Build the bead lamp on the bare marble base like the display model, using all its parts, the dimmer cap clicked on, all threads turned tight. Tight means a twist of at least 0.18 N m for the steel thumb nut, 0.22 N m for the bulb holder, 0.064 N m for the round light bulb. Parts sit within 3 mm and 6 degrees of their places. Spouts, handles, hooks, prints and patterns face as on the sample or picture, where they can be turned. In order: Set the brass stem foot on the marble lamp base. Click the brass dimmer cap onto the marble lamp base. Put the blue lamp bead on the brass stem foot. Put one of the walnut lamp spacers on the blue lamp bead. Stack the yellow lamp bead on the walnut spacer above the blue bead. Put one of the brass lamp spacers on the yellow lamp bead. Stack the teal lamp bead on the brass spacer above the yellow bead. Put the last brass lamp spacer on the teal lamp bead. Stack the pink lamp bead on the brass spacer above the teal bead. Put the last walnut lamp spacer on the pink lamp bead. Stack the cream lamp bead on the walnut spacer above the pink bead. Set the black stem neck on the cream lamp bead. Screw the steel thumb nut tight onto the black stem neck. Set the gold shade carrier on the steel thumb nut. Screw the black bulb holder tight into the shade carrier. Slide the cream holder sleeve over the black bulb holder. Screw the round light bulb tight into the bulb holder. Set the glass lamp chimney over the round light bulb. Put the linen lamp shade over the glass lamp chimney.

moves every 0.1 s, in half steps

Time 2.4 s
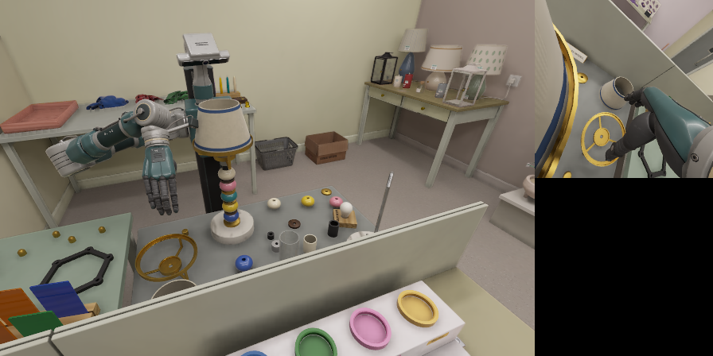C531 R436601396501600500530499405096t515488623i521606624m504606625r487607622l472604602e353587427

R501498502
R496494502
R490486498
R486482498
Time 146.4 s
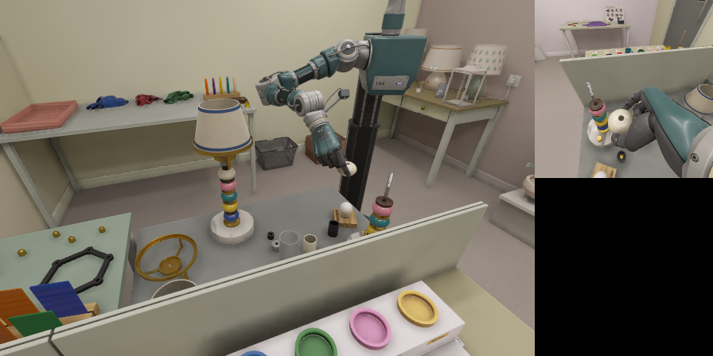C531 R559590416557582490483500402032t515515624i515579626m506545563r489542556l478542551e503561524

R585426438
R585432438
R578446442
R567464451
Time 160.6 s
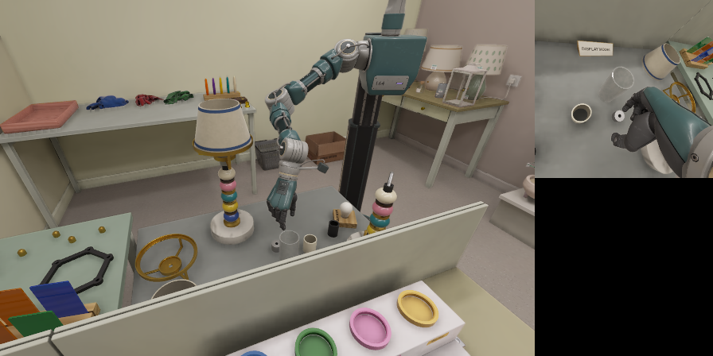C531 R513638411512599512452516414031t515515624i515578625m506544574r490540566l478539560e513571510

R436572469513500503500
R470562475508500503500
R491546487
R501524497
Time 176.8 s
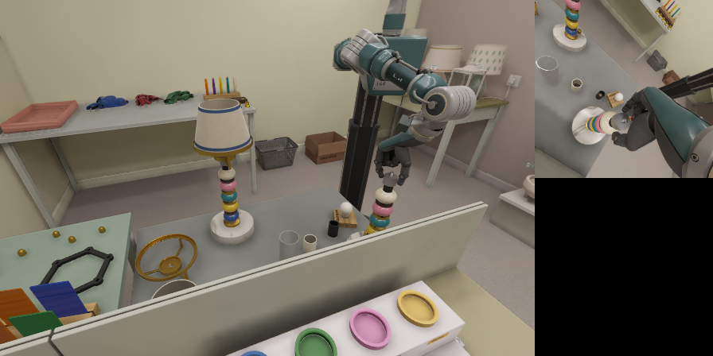C531 R582590400508599485455517588028t515517624i515576626m506544570r490541562l478540556e570521461

R502500504500472500500m500499505r500499505l501499502
R501498502500444500500l500500502
R499496503500414500500e469478509
R501498502500394500500e451482513
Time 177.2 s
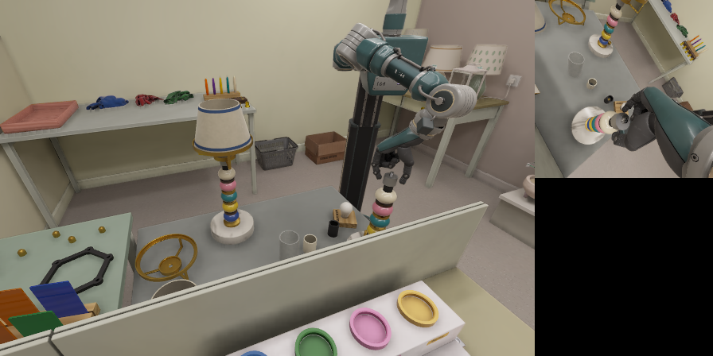C531 R582590400514599491421516559028t515517624i515577626m506543574r490540566l478540559e566518463

R500498500500386500500l501499501e439486517
R501498497498384501500
R503498496498384501500
R504498498500384500500e442476526
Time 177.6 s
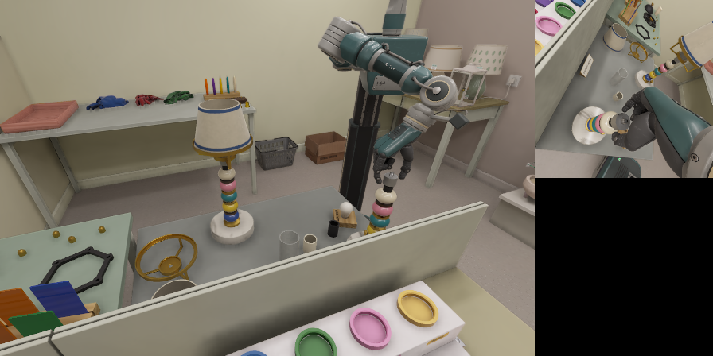C531 R581590399516599501402516490028t515517624i515577626m506543574r490540566l479539560e553513467

R504500500500384500500
R504498500500384500500e435490532
R505498502500384500500
R505498502500384500500e438508533
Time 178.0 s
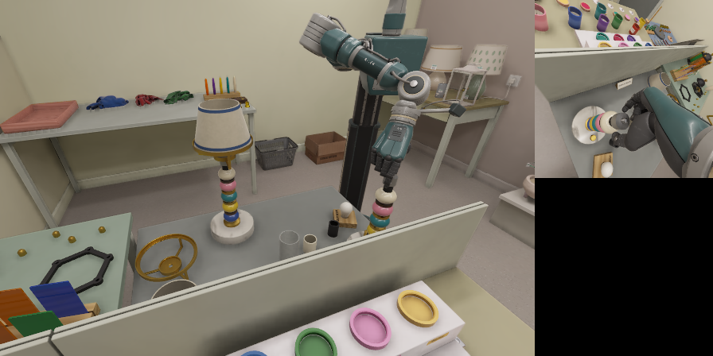C531 R582589399509599512441515421028t515517624i515577626m506543574r490540566l479539560e540511473

R505500502500386500500
R505500502500392500500
R505500502500400500500e460532519
R503500501499406498500
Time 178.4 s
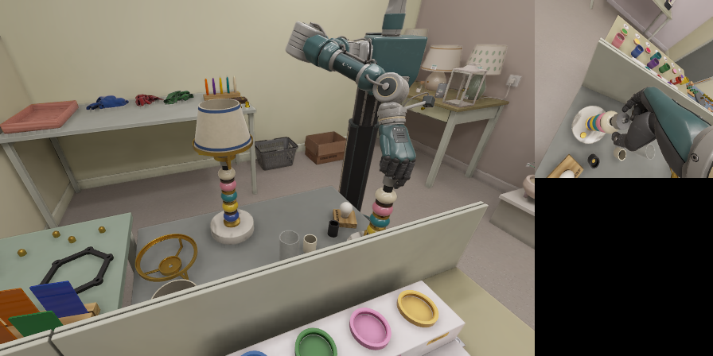C531 R582589399496599514521515403028t515517624i515577626m506543574r490540566l479539560e530515479

R504500503499408498500
R502500504500410500500
R504500505498410501500
R504500505500406500500
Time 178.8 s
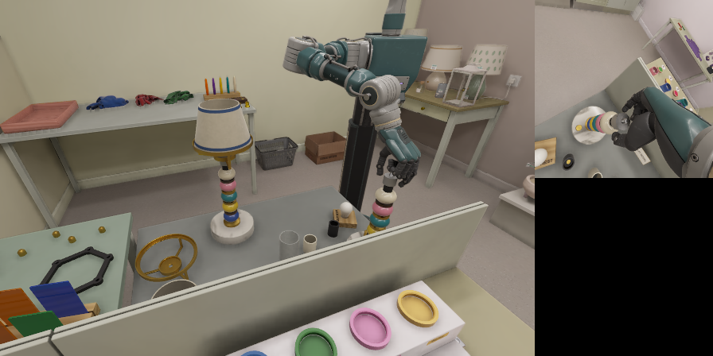C531 R582589399488599508575515435028t515517624i515577626m506543574r490540566l479539560e527524479

R503500505500402500500
R503498505500396500500
R504500507498390501500
R504500507498384501500
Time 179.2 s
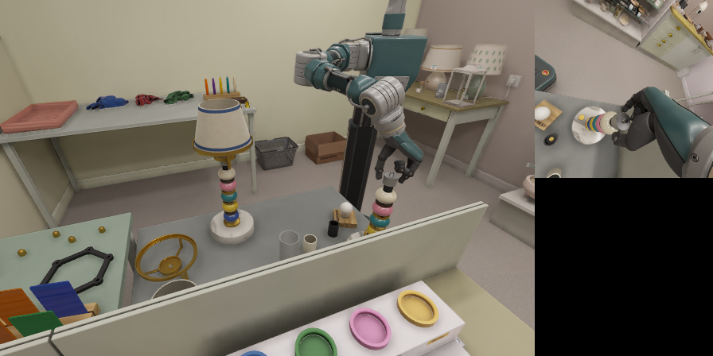C531 R582589400485599499599515494028t515517624i515577626m506543574r490540566l479539560e535533473

R501500506500382500500e593506450
R500498504501382502500
R500496504499382503500
R501498506499382503500
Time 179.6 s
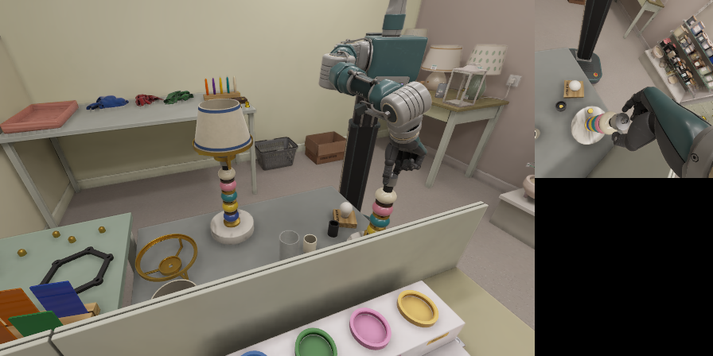C531 R582590400492599486563516576028t515517624i515577626m506543574r490540566l479539560e553534464

R498498505499382503500
R495498504499388503500t500504500i500495500
R497496504499406503500t500510500i500490500
R497496504500432504500t500512500i500488500
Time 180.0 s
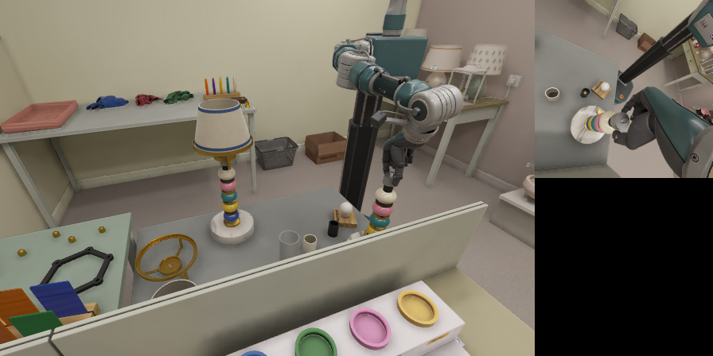C531 R582590400503599483497517599019t515522624i515570626m507543574r490540566l479539560e566534461

R499498503499464503500t500511500i500488500
Rt500500499i500497499
Rt500506498i502490497m500500499r500500499l500501499
R502500504t501513496i503484495m500500497r500500497l501500497
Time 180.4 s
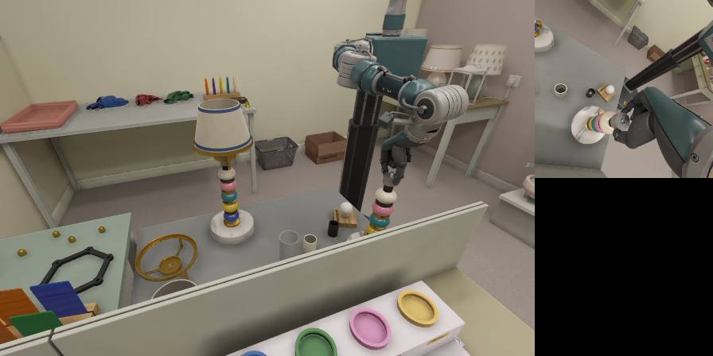C531 R582590400504599484487517598017t515524624i515568626m507543574r490540565l479539559e567533461

Rt501517496i503482495
Rt501517496i503482495m500500497r500500497l501501497
R502498504498510501500i502482495m500500497r500500497l501501497
R502498504498536501500m500500497
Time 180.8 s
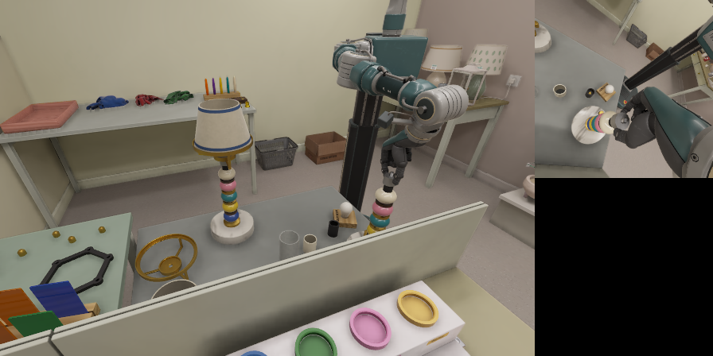C531 R582590400502599483492517598016t515525624i515568626m507544569r490540562l479540555e567533461

R502498504500566500500m500500497r500500497l500500498
R504498503500594500500e479500503
R505498502500610500500m500500497r500501497l500500498
R505498502498618501500e418498520
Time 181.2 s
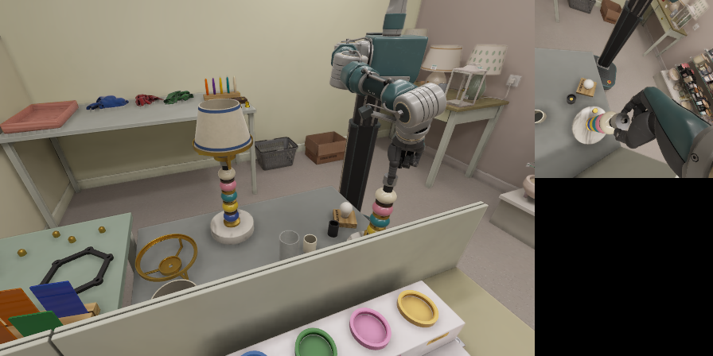C531 R582590400491599486556517581016t514525624i515568626m507544566r490540559l479540553e561534462

R504500503497618499500
R503498501497618499500m500501498r500501498l500501499e398496537
R502498499499620498500
R502498499499620498500
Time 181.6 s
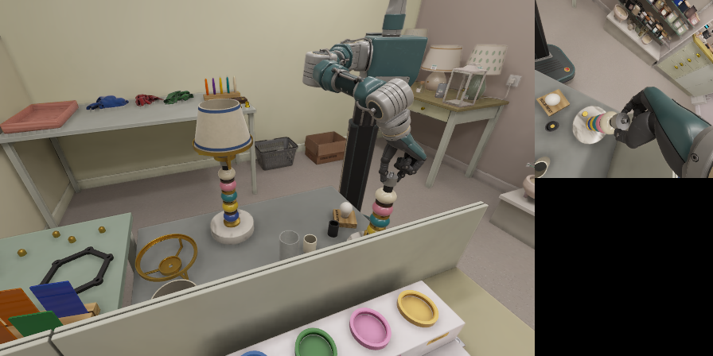C531 R582590399484599497598516512016t514525624i515568625m507544564r490541557l478541552e541533469

R502498499497616499500t504516496m500501498r500501499l500501499e425482546
R502498499497610499500
R502498499498604501500e461460530
R501498502498598501500e477448522
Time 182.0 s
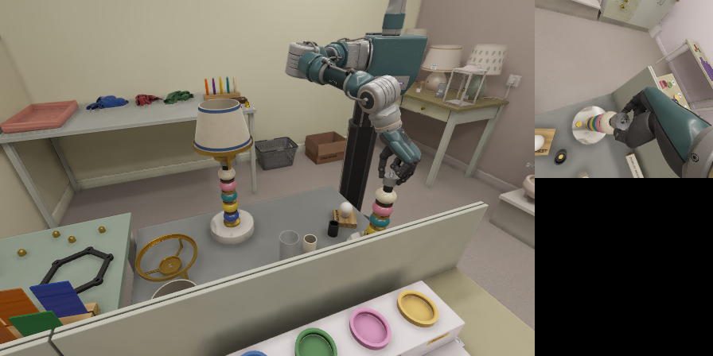C531 R582590399487599508579515440017t515525624i515568625m507545562r490542556l478542551e529528477

R501498502498594501500
R501498502498592501500
R501498502498590501500e515450499
R502498504500590500500
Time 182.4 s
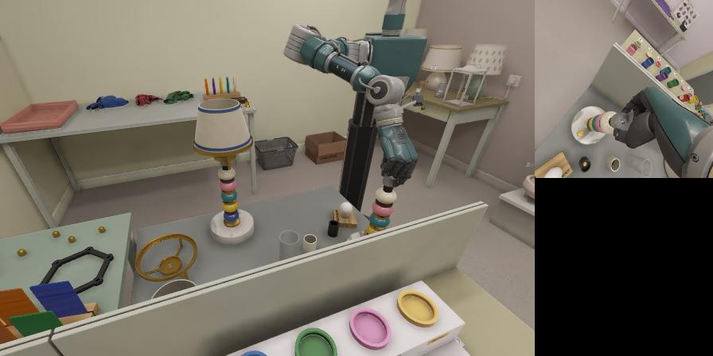C531 R582590399495599514527514405017t515525624i515568625m507545562r490542556l478542551e528517479

R502498504500598500500e522492485
R499500503500608500500
R500500504500614500500
R500498504501616502500
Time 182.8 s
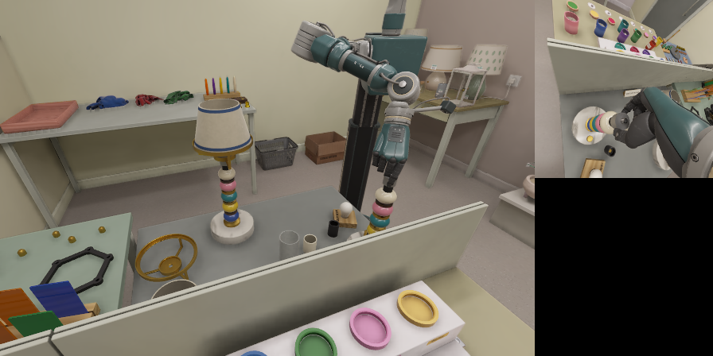C531 R582590399508599513454515413017t515524624i515568625m507545562r490542556l478542551e534515476

R500498504501618502500e570496461
R500498504501620502500
R501498506501620502500
R503498505500620500500e570524466
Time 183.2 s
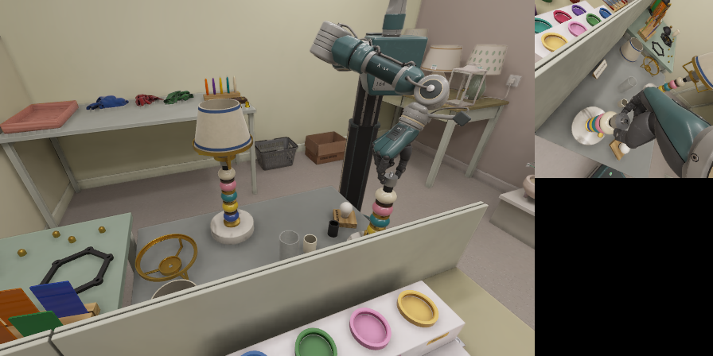C531 R581590399515599504407515467017t515524624i515567625m507545562r490542556l478542551e548516468

R503500505502618499500e572524469
R503498505502618499500
R504498507502618499500e561536479
R505498506500618500500t503515496i503484495r500501500e559540480
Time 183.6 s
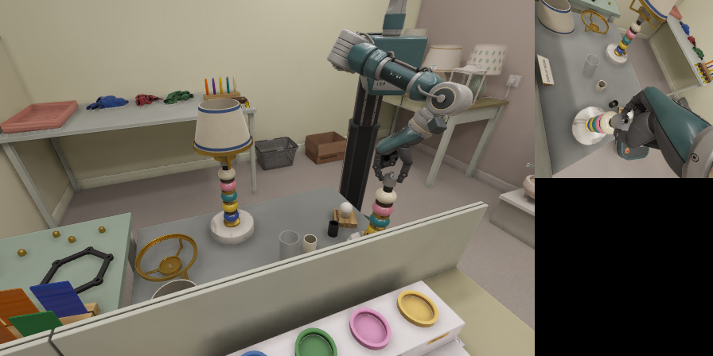C531 R581590400514599492413517547017t514524624i515567625m507545562r490542556l478542551e560521463

R504498505500594500500t501507499i501493499e545534487
R504498505501560497500t500499500i499500500r500499500
R503500505501536497500i500501500r500499500e520512495
R503502505502528499500t501498500i500501500e530492498
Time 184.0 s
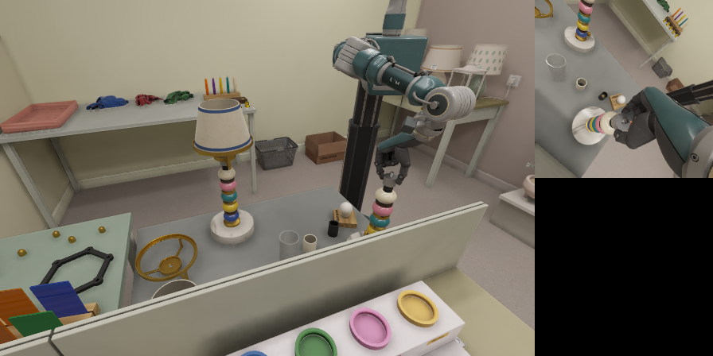C531 R581590400509599486449517584020t513522624i514569626m507545562r490542556l478542551e566525462

R505500506500526500500t501498500i500502500e543470497
R504496505498520501500t501497500i500504500e541470498
Rt501493500i500507500m500499505r500500503l501498504
R501498502t501495500m500498507r500499504l500499503
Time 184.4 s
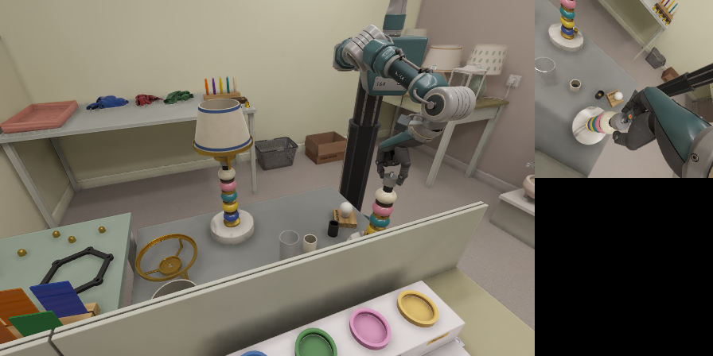C531 R582590400507599485458517589025t514519624i515573626m507545563r490542557l478541552e572519462

Rm500499508r500499507l501498506
R502500504m499499507
R503498505500502500500r500499504l500500503
Rm500500503r500500502l500500502
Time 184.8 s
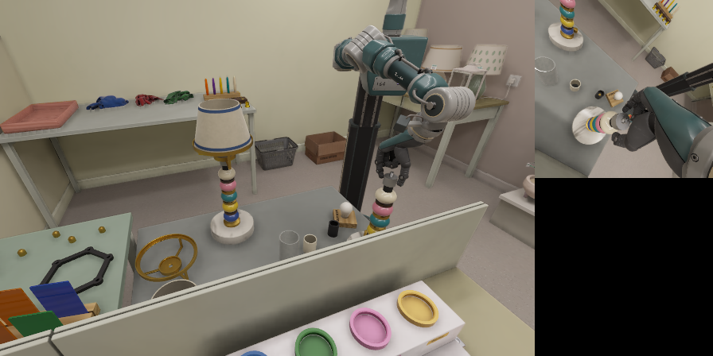C531 R582590400507599485459517590029t515516624i515577626m506543573r490540564l478540557e572520462

R502498504500500500500t500501500r500500502l500500502
R500500504500482500500
R499500503500454500500m500500501e485498501
R499498503500424500500r500500501e464496504
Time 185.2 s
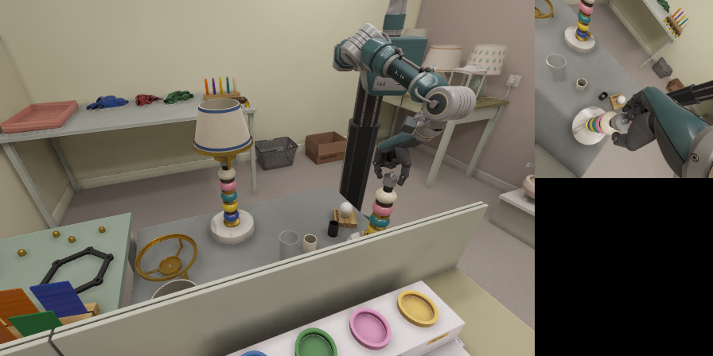C531 R581590400510599487441517579028t515517624i515577626m506543574r490541565l479539559e570518462

R500500500500400500500e449494509
R502498499500386500500e442490513
R504498498500382500500
R504498498498382501500
